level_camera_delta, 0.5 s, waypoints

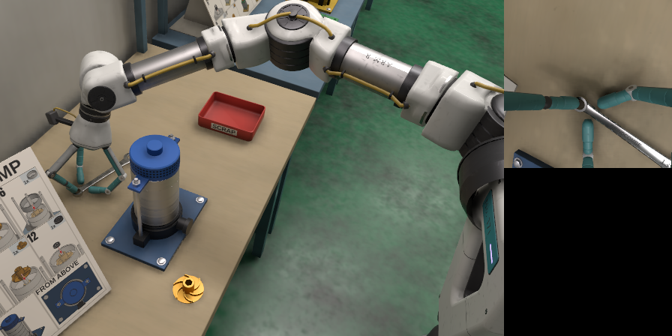R -281 808 660, -20 94 -26, 59 33 74, 27, tips 0 -19 167, 17 10 166, -18 10 166. Base. Camera 1573, 9 71 70, 99 -12 0

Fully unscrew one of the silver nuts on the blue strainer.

R500493499497500502509t500495501i504502500m497502501 B500500500
